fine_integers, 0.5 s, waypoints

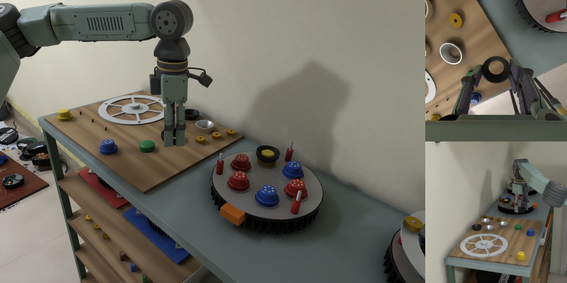R 629 -18 95, 0 0 -100, -58 -81 0, 53. Base. Camera 208 -468 433, 68 53 -50, 64 -76 7
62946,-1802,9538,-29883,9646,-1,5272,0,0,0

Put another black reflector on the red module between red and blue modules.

63552,-17395,13242,-29882,9659,14,4817,-12,11,0
